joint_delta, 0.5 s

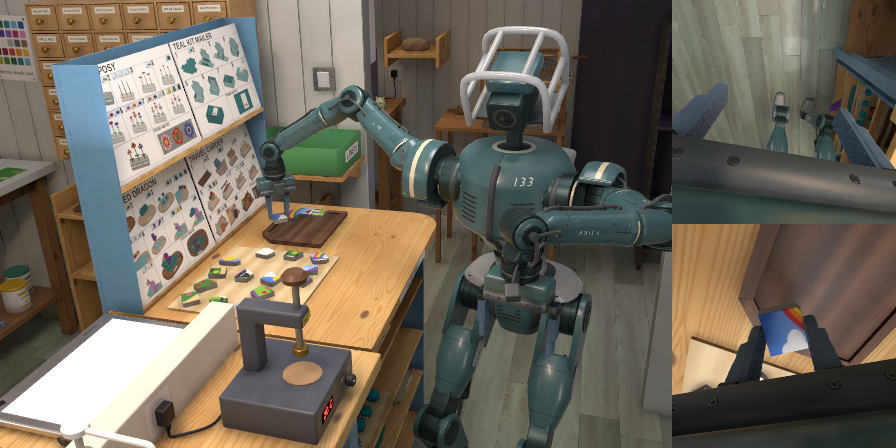R joints 33 126 -92 73 141 -59 57, 41 -742 80, 0 0 -100, -81 59 0, 41. L joints 108 36 -95 77 103 -98 41, 537 215 211, 0 0 -100, 0 -100 0, 110. Torso joints 377. Base. Camera 1554 583 886, -74 -54 -39, -57 82 -5

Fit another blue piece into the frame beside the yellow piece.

R649461376343483442726498 B500500500
